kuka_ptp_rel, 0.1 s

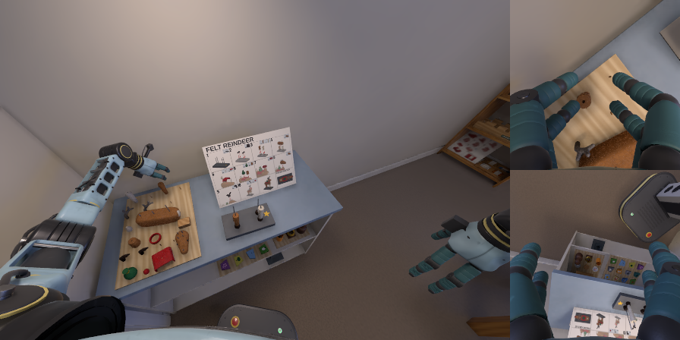R joints 123 108 -117 136 -93 100 75, 302 -380 306, 0 1 -100, -71 71 1, 112, tips 19 -66 131, 19 66 131, -19 66 131, -19 -66 131. L joints 31 46 -11 59 56 -68 64, 578 511 149, 43 -8 -90, -15 -99 1, 36, tips 19 26 131, 19 -26 131, -19 -26 131, -19 26 131. Torso joints 787. Base. Camera 131 12 727, 67 10 -73, 14 -99 0

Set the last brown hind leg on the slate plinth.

R: PTP_REL {A1 0.00, A2 0.05, A3 0.02, A4 0.03, A5 -0.01, A6 0.02, A7 -0.01}
L: PTP_REL {A1 0.12, A2 -0.76, A3 -0.07, A4 -1.75, A5 -0.11, A6 1.27, A7 -1.05}
L: GRIP(36.2)
